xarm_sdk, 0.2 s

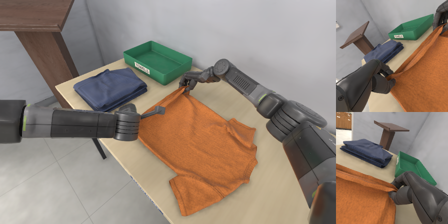R 680 -254 65, 7 33 -94, 88 43 21, 0, tips 15 48 122, 22 58 126, 3 56 124, -12 52 121, -27 54 109. L 541 -14 63, 23 -14 -96, -96 -17 -20, 0, tips 16 -47 121, 20 -60 126, 4 -55 124, -12 -53 121, -28 -54 109. Base. Head -14 43. Camera 102 -22 565, 67 -18 -72, -25 -97 1
right.set_servo_cartesian([680.3, -254.1, 64.7, 167.1, -15.3, 119.7])
right.set_gripper_position(0)
right.move_thumb(15.1, 47.5, 121.5)
right.move_index(21.9, 58.4, 126.0)
right.move_middle(3.4, 56.0, 124.2)
right.move_ring(-12.5, 51.6, 121.4)
right.move_little(-27.2, 53.5, 109.1)
left.set_servo_cartesian([541.3, -14.0, 62.5, -168.0, -10.2, -82.4])
left.set_gripper_position(0)
left.move_thumb(15.6, -46.9, 120.9)
left.move_index(20.2, -59.9, 125.6)
left.move_middle(3.8, -55.3, 124.1)
left.move_ring(-12.4, -52.6, 121.3)
left.move_little(-28.0, -54.0, 109.3)
base.move(0.0, 0.0, 0.0)
head.move(-14.3, 42.9)

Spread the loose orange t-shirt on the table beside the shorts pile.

right.set_servo_cartesian([695.0, -245.7, 50.7, 167.1, -15.3, 119.6])
right.move_thumb(18.8, 68.4, 109.9)
right.move_index(20.3, 39.7, 118.1)
right.move_middle(4.5, 48.9, 121.2)
right.move_little(-27.1, 53.5, 109.1)
left.set_servo_cartesian([555.2, -5.6, 48.1, -168.3, -10.3, -82.4])
left.move_thumb(18.6, -66.6, 110.7)
left.move_index(19.5, -41.8, 118.4)
left.move_middle(4.5, -49.5, 121.2)
left.move_ring(-12.4, -52.9, 121.3)
left.move_little(-27.9, -54.5, 109.3)
